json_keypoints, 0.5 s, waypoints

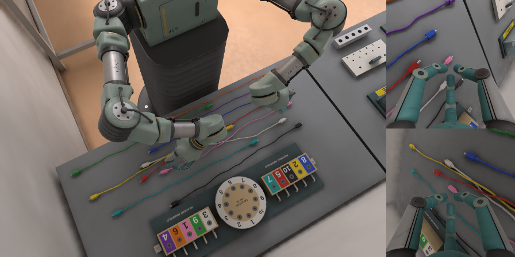R 478 -250 891, -4 -61 -79, 5 79 -61, 15, tips 0 -16 146, 14 8 147, -14 8 146. L 467 243 891, 4 62 -79, 5 79 62, 14, tips 0 15 147, 13 -7 146, -13 -8 146. Base. Camera 716 -299 1868, -30 17 -94, 48 88 0
{"right": {"points": [482.5, -176.9, 985.3, 477.0, -264.4, 901.4, 478.7, -236.5, 879.7], "thumb": [0.0, -15.6, 146.4], "index": [13.6, 8.0, 146.8], "middle": [-13.6, 7.8, 146.1]}, "left": {"points": [462.2, 169.7, 985.5, 467.5, 256.9, 901.6, 465.8, 230.0, 880.5], "thumb": [0.0, 15.3, 146.8], "index": [13.0, -7.4, 146.1], "middle": [-13.1, -7.5, 146.3]}, "base": [0.0, 0.0, 0.000]}

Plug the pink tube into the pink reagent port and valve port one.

{"right": {"points": [484.0, -175.9, 951.1, 478.5, -263.2, 867.1, 480.2, -235.6, 845.6], "thumb": [0.0, -15.6, 146.2], "index": [13.8, 7.9, 146.2], "middle": [-13.8, 7.9, 146.2]}, "left": {"points": [463.3, 170.1, 950.9, 468.6, 257.6, 867.1, 466.8, 230.5, 845.9], "thumb": [0.0, 15.4, 146.4], "index": [13.2, -7.7, 146.2], "middle": [-13.3, -7.8, 146.4]}}
